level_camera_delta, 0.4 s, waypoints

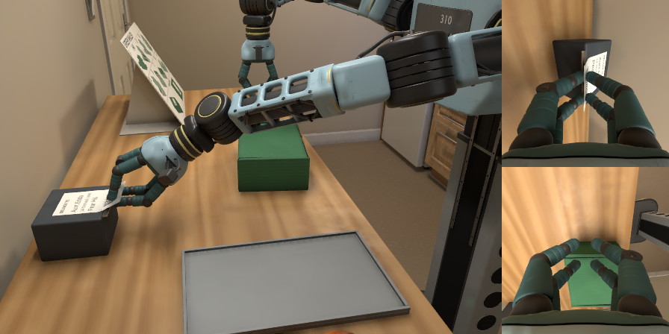R 14 298 1051, 0 100 0, 100 0 2, 15, tips 19 -15 131, 19 16 131, -19 15 131, -19 -15 131. L -236 353 628, -82 56 -11, -55 -83 -8, 0, tips 19 7 131, 19 -7 131, -19 -7 131, -19 7 131. Base. Camera 1322, -1 44 90, 100 2 0

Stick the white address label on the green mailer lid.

R500499499500500500499t500499500i500500500r500500500 L491422501500500500500t500489494i500514492m500514492r500483492 B500500500
